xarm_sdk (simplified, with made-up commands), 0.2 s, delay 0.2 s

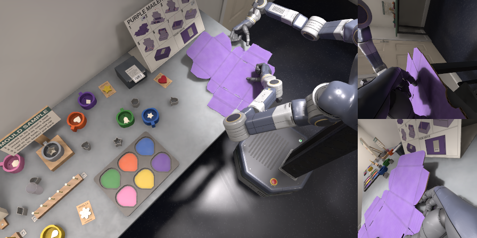R 551 -121 50, -56 75 -35, 83 49 -28, 52, tips 15 2 124, 14 94 125, 6 43 74, -10 40 66, -22 39 60. L 392 -37 12, 71 -2 -70, 0 100 -3, 45, tips 8 -5 124, 14 -87 126, 6 -43 71, -10 -40 63, -21 -39 57. Base. Camera 224 815 1183, 25 -32 -92, -78 -62 1
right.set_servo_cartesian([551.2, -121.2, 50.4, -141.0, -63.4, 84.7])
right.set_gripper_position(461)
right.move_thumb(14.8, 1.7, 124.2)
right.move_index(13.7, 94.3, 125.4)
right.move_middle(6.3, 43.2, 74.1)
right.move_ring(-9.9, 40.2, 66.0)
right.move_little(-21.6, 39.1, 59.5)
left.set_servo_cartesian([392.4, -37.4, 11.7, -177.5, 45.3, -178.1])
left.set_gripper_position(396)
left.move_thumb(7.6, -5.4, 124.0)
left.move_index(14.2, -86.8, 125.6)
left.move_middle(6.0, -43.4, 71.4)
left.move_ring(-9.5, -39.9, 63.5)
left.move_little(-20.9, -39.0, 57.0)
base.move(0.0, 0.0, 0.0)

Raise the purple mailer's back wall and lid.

right.set_servo_cartesian([513.3, -120.7, 51.2, -155.1, -61.5, 112.0])
right.set_gripper_position(442)
right.move_thumb(14.4, 2.2, 124.6)
right.move_index(15.7, 90.3, 125.4)
right.move_middle(6.3, 43.3, 73.8)
right.move_ring(-9.9, 40.3, 65.8)
right.move_little(-21.4, 39.3, 59.1)
left.set_servo_cartesian([393.1, -35.5, 6.5, -177.3, 44.9, -177.8])
left.set_gripper_position(376)
left.move_thumb(14.7, -6.9, 124.8)
left.move_index(14.8, -85.3, 125.4)
left.move_middle(6.0, -43.4, 67.4)
left.move_ring(-9.5, -40.9, 60.1)
left.move_little(-20.2, -40.1, 54.3)
base.move(-0.1, 0.0, 0.0)
